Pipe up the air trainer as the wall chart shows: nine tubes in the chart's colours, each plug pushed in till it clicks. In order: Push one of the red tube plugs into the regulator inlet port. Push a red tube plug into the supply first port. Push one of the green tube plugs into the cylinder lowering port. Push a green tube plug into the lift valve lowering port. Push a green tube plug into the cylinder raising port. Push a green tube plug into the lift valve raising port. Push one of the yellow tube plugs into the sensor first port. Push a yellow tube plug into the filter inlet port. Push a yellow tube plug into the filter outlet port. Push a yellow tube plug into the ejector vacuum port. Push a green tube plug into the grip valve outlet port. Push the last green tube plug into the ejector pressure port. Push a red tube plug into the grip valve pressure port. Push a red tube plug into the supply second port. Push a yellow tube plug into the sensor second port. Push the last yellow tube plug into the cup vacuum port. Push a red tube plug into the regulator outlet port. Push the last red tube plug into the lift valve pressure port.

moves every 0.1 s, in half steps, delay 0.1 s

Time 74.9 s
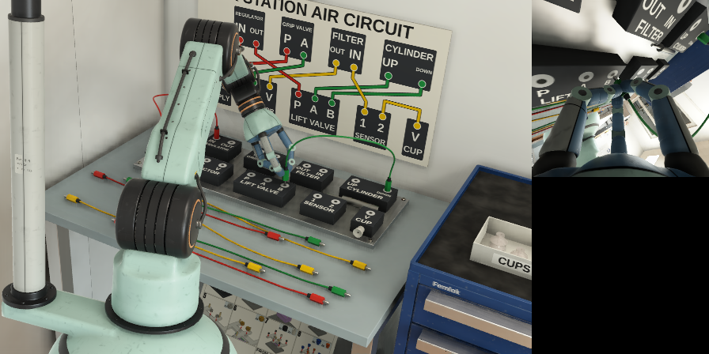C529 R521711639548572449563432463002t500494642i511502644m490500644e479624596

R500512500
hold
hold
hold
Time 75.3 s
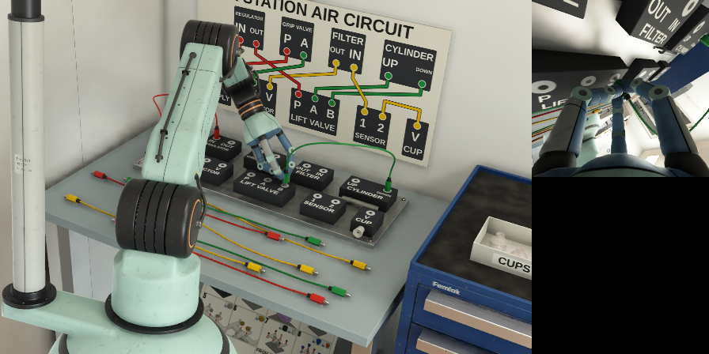C529 R521713639548572449563432463002t500495642i511503644m489501644e479625596

hold
R500508500
R500514500
R502516501
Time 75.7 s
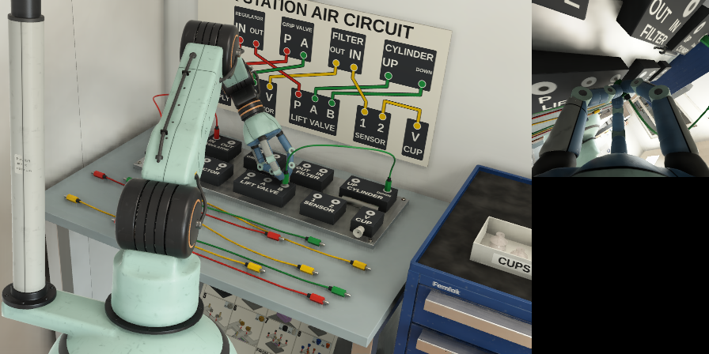C529 R521714639548572449563432463001t500496641i511503644m489501644e479626597

R500518500
R500520500
R500520500
hold
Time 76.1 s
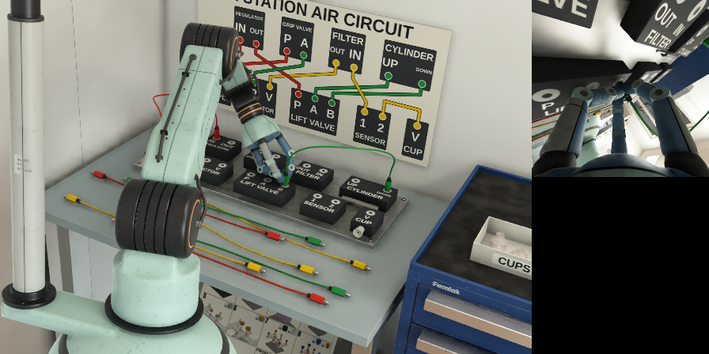C529 R521716639548571449563431463000t500498640i510505644m489502645e479627597

hold
R501506498
R501500498t500503497i482489487m520492486
R500496500t500490503i497498497m505501496
R500494500t500482506i508505502m493508501
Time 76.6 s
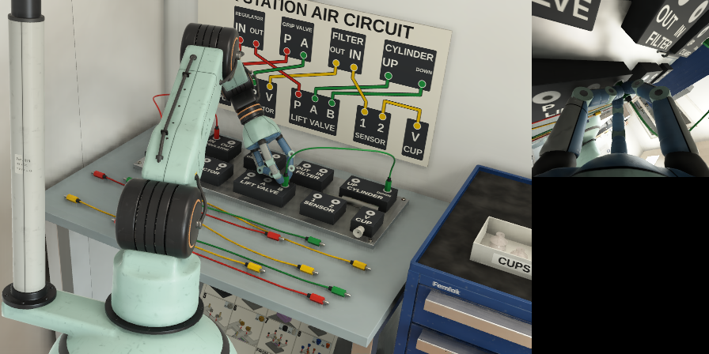C529 R521716639548571449563432464001t500497640i510505644m489501645e479627597

R500494500t500482506i510508503m490510502
Ri511509503m490511503
Ri506505501m493509502
Rt500493502i502501500m499503501
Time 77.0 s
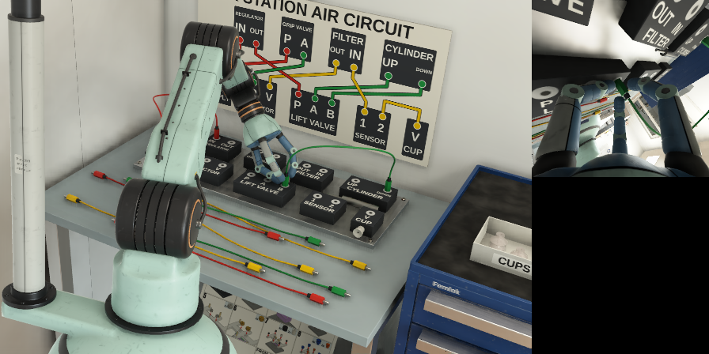C529 R521714639548572449563432463025t500483645i519511646m480510646e479626597

R499500502t500493503i499499500m501500500
R492490509t500492503m502498500
R481476521t500492503
R467452538t500494502
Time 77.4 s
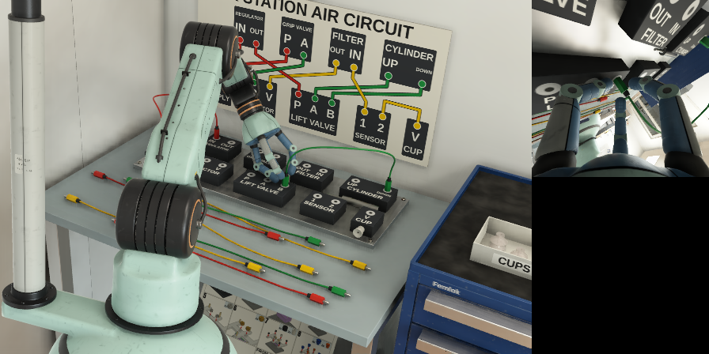C529 R519712641548572450563432463030t500476647i519511646m481512647e478626597

R454434546499500504500t500501500
R442440528499494523500t500503499
R438458502498488545500t500504499
R441476479499484558500
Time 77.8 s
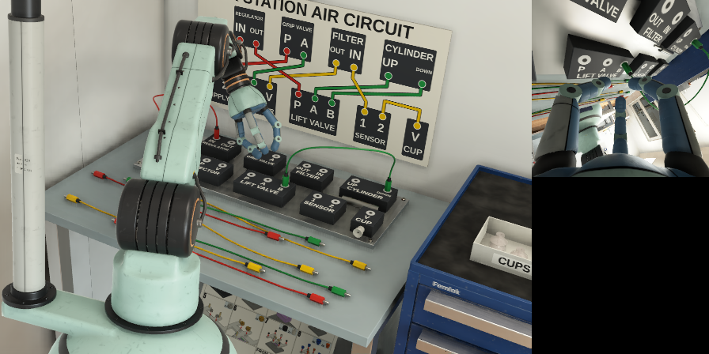C529 R507700647538579451576443467029t500477647i519511646m481511647e475623596

R445490467503484563500
R449500461508486563500
R448504455512486564500
R448508448518488563500
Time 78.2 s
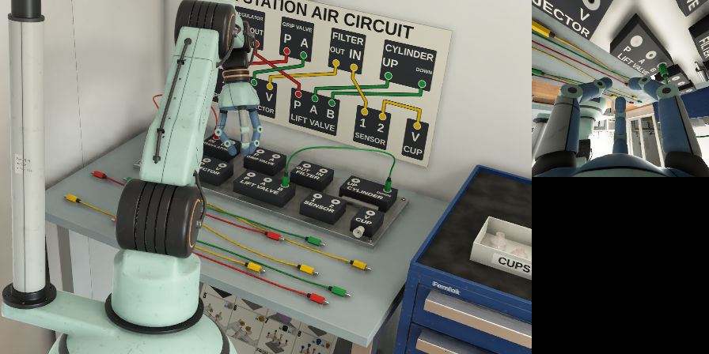C529 R494700639504590458596485477028t500478647i519511646m481511647e479610587

R446510444520490562500
R444514440526494561500
R441516438529498561500
R437518433531504557500
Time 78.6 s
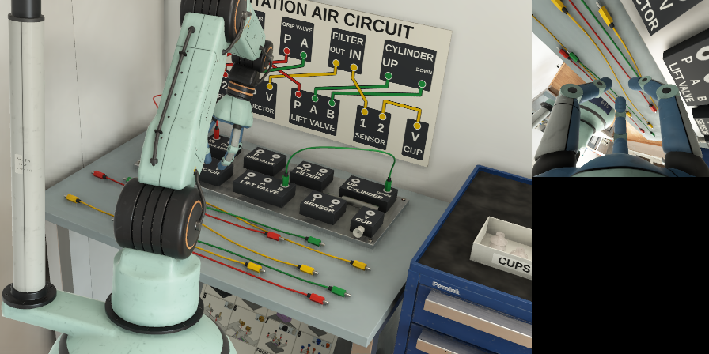C529 R481703627465590473594532485028t500478647i519511646m481511647e483599575

R435522429535512555500
R436524430534520550500
R435528429533526544500
R434532433529532539500
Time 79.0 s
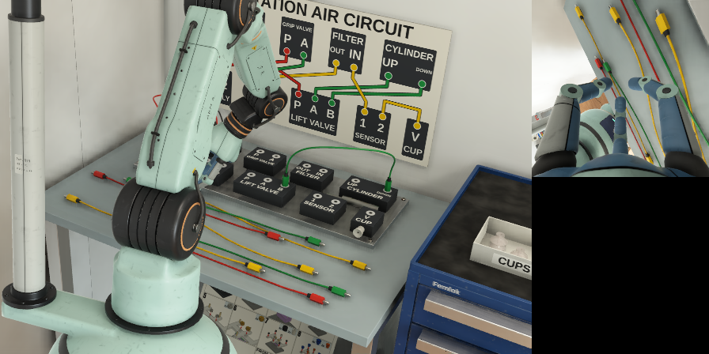C529 R467707614435576496576564487028t500478647i519511646m481511647e485593567

R437536440522534532500
R445542453516532523500
R455546470509526516500
R467542487
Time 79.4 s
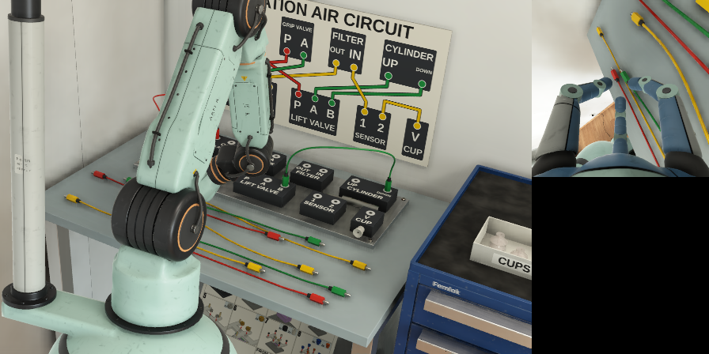C529 R453716603423558526555581482028t500478647i519511646m481511647e490596569

R478534500501504503500
R487520501
R496508499
hold
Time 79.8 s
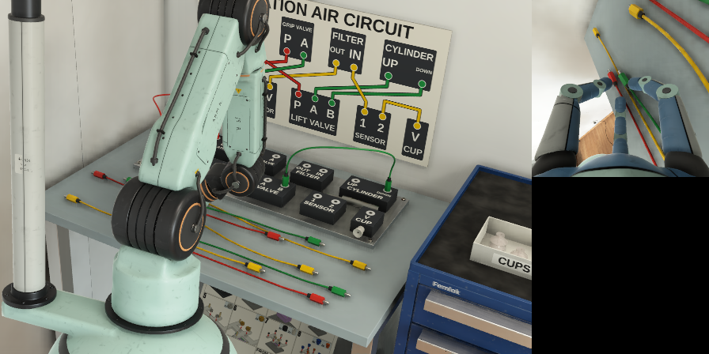C529 R449721603422557527554582482028t500478647i519511646m481511647e491600574

hold
hold
R488498507497504491500
R475498512492508480500
R468498512490510476500
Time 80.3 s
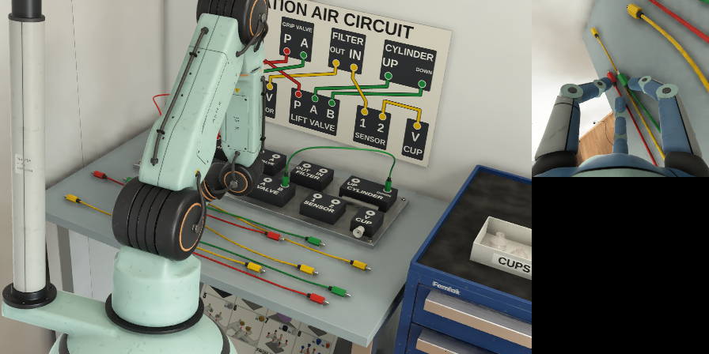C529 R449721604425559528556580480028t500478647i519511646m481511647e489599573

R468498512490510476500
R476500510494508481500
R488504507497504491500
R496512502498502496500
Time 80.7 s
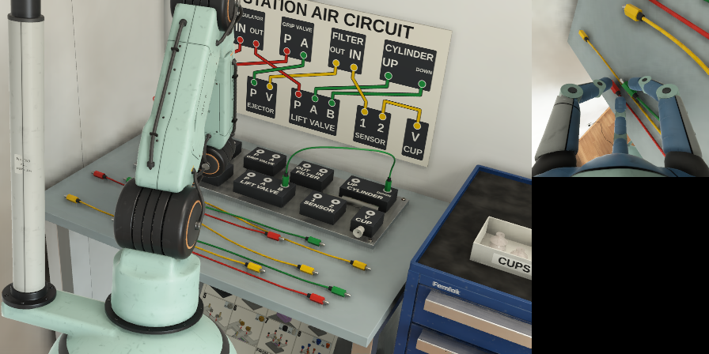C529 R442721606437573528567569471028t500478647i519511646m481511647e478592568

R499516502
R499514502
R500512500
hold
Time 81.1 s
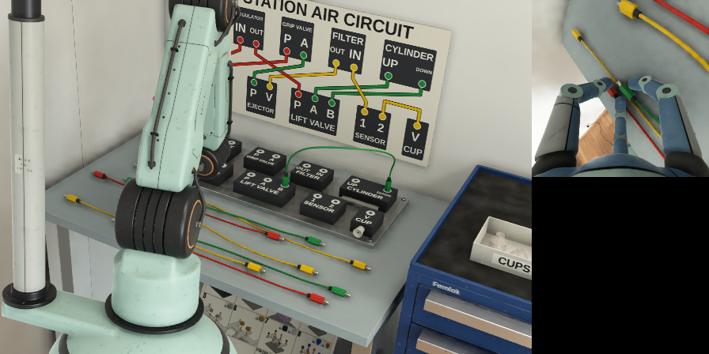C529 R442724607439574528567567470028t500478647i519511646m481511647e478594570

R502502501
R503500507
R505500513
R509500516
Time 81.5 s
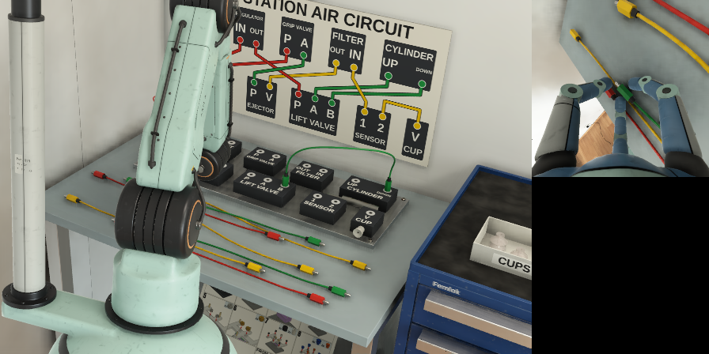C529 R442725608439574528567567470028t500478647i519511646m481511647e478594571

R509502516
R508508517
R506512516
R508508517
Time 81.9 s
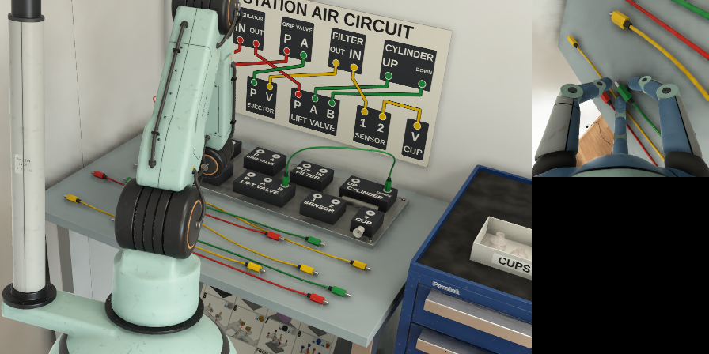C529 R444726611439574528567567470027t500478647i518510646m481510646e479596573

R507504514
R504500508i502503502m500503501
R499496502i503503502m500504501
R498488499i503504502m500504501
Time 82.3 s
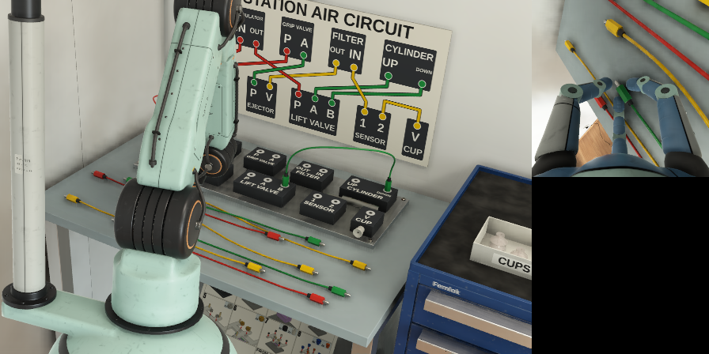C529 R445726614439574528567567470026t500478647i517509646m481509646e479597573

R501482496i503503501
R513482492506496509500i501501500m500501500
R527486489508494520500i499499500m500499500
R533492486510494524500i499499499
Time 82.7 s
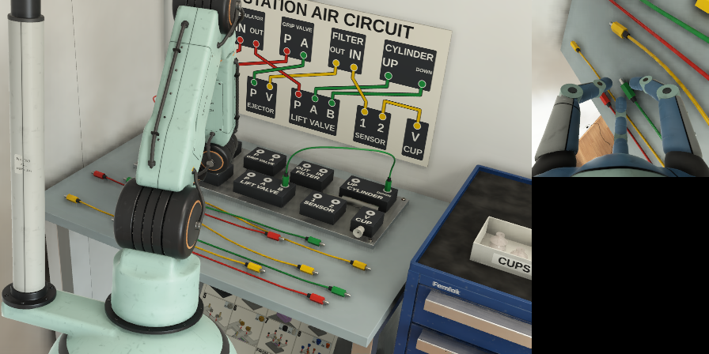C529 R447723612435570529565571473030t500478647i520512647m481512647e483596572

R531498487510496521500
R520502492506496516500
R513502495504496512500
hold
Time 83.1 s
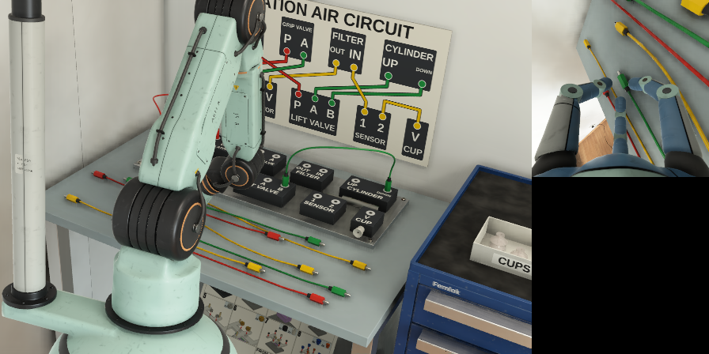C529 R452722610425559530555581479028t500478647i519511646m481511647e491601575

R503500499
hold
hold
R491502503500504500500t500503499i498498499m504498499
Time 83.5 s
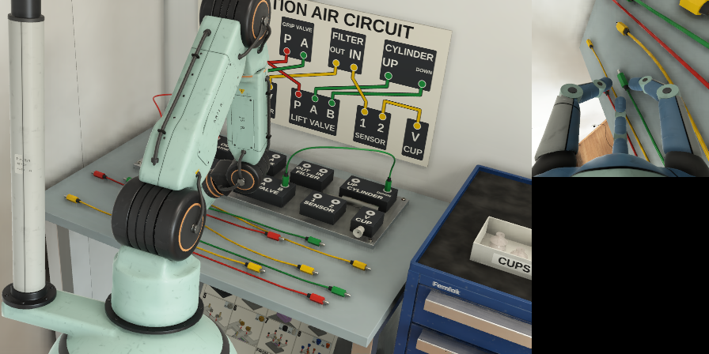C529 R453722610424557530554582480028t500478647i519511646m481511647e491601575

R481504504500508500500t500510496i489493495m512493494
R475508505500510500500t500504498i496498498m505497498
R477512506500508500500t500510496i488493495m512493494
R483514503500506500500t500499501i501501501m499500501
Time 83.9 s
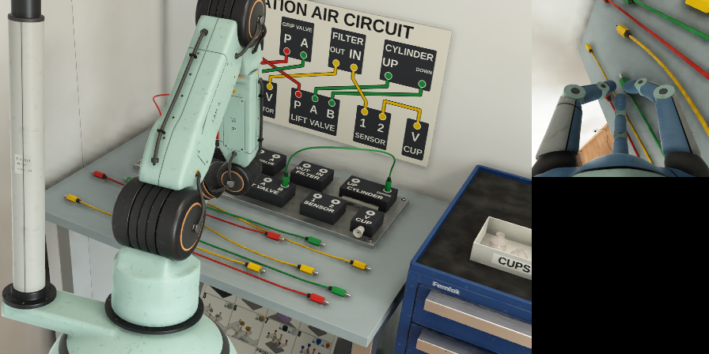C529 R449723611425557534552582477013t500484644i513507644m488507644e489602576

R491516503t500506498i493496497m507496497
R496516502t500494503i506504504m492504504
R499514502i506503504m493505504
R500512500i506506505m492508505
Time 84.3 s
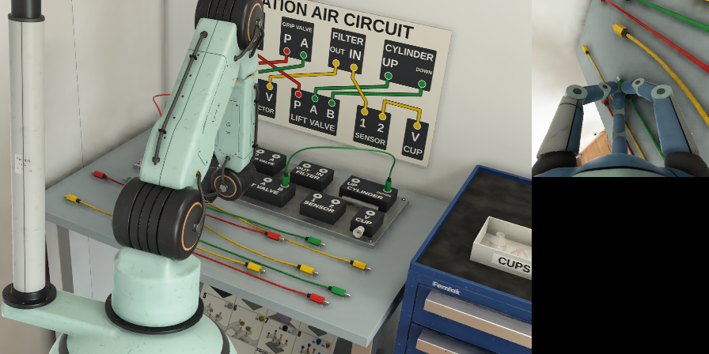C529 R447727612426557536552582476014t500484645i514507645m487505645e489605579

Rt500502501i503503502m497505502
R500506500t500506498i494499498m506499498
R497506501t500513494i485494492m516494492
Rt500517490i477490485m524490485
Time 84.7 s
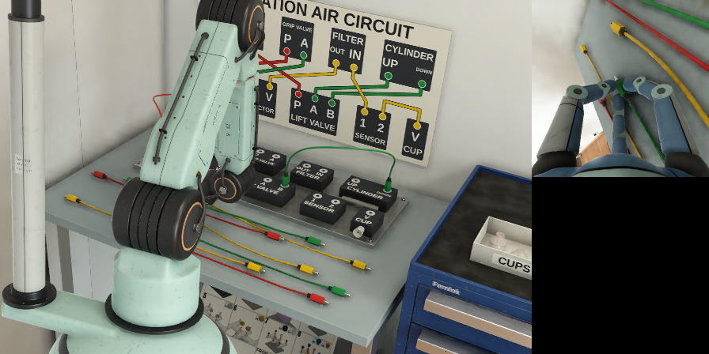C529 R447727612426557536552582476010t500488644i513504645m487504644e489606580

R499504502t500518489i473488481m527488481
Rm525492483
Rt500512492i475492482
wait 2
R500486500
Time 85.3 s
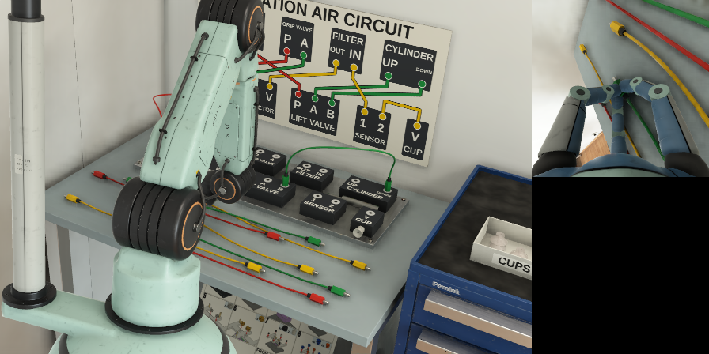C529 R447728612426557536552582476003t500493641i511501643m489500643e489606580

R502464501
R514436507502494494500i475491482m525491482
R535414516502488487500
R563420528500480476500
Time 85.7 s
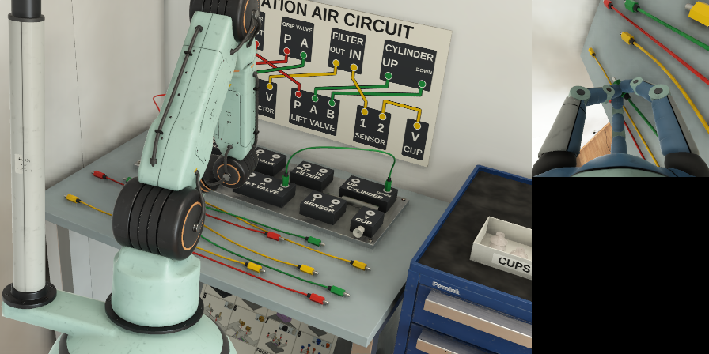C529 R449718613427560534555580478002t500494641i511501643m489501643e487599574

R588436538499474466500
R602452545495474461500
R608458547492474458500
R614462549488478453500
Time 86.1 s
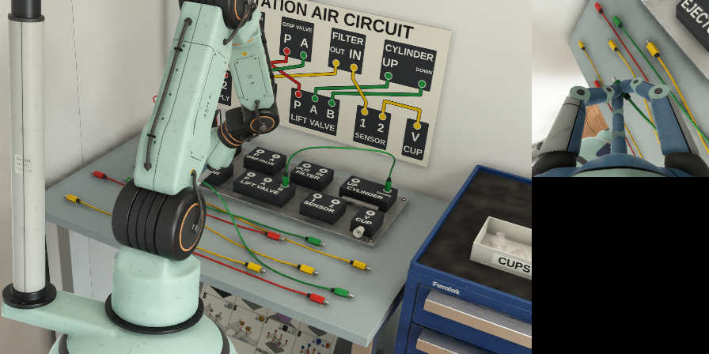C529 R472703622443580518580560490002t500494641i511501643m489501643e484588559

R615470547485482451500
R615474547483486450500
R615476547481492450500
R618480547480498448500
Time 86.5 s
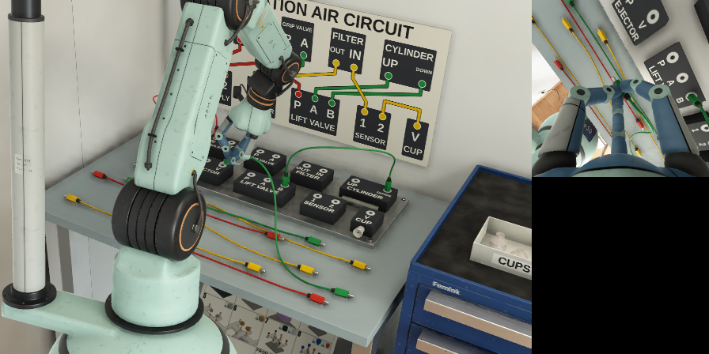C529 R498697631474596503596526494002t500494641i511501643m489501643e485590563

R618484544479500445500
R619490542481504443500
R618498539481508443500
R621506536483512440500
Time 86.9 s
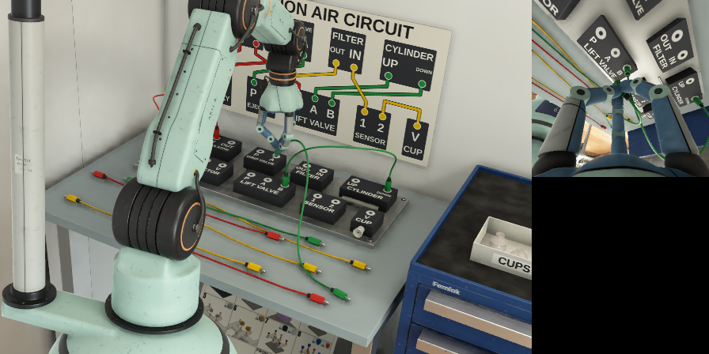C529 R522695639508599491599491490002t500494641i511501643m489501643e487596570

R620514533486516439500
R618524529488516439500
R613536526490514440500
R594546518492512451500
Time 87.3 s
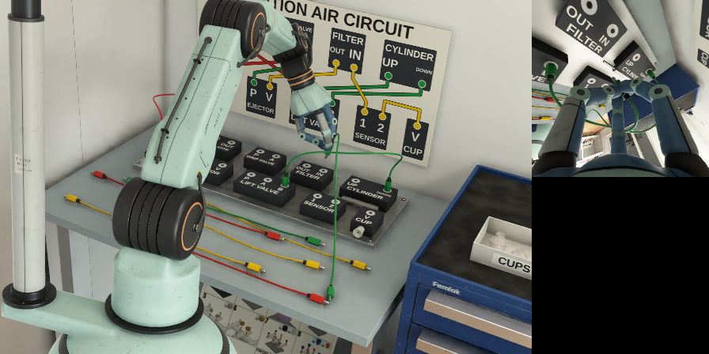C529 R549697646547586478584449482002t500494641i511501643m489501643e490610583

R575552510495508461500
R544548503499504477500
R518538498500500490500
R507524497
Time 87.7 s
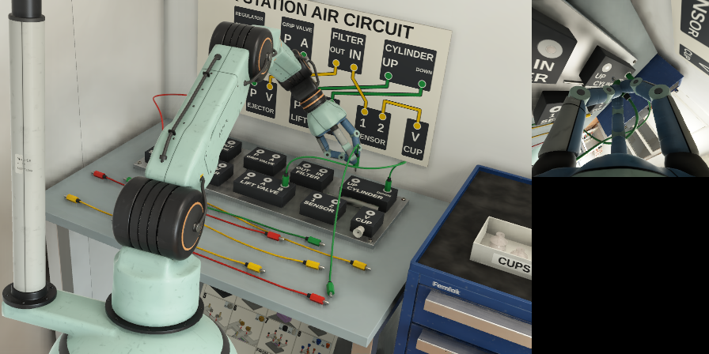C529 R563707648564572473569431479002t500494641i511501643m489501643e494625592

R501514498
R500506500
R500504500
hold
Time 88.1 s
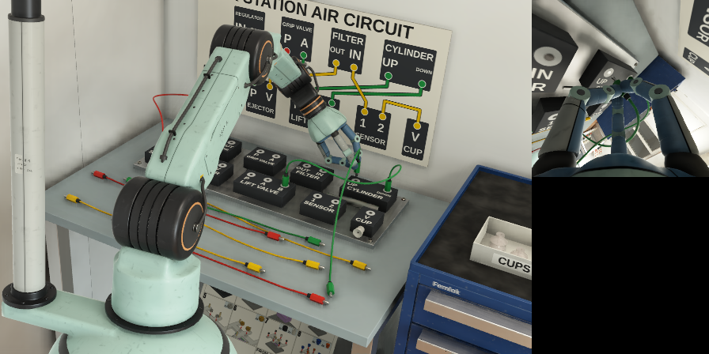C529 R563709648564572473569431479002t500494641i511501643m489501643e495626592

hold
hold
R500506500502502501500
R501512498
R501514498
